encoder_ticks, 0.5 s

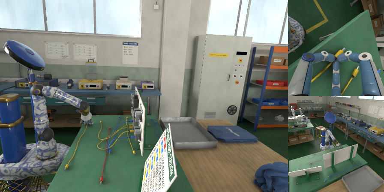R joints 6 -10 19 129 43 60 -39, 333 210 12, 1 56 -83, 87 40 28, 7, tips 0 -11 132, 11 7 131, -9 5 132. Torso joints 298. Base. Camera 631 -1290 647, 12 96 -24, 99 -12 4
2122,1932,2259,3514,2538,2736,1605,7,0,-11,132,11,7,131,-9,5,132,298,0,0,2048

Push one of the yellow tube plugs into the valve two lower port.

2195,1968,2281,3376,2359,2673,1999,0,0,-8,130,9,5,130,-6,3,129,298,0,0,2048
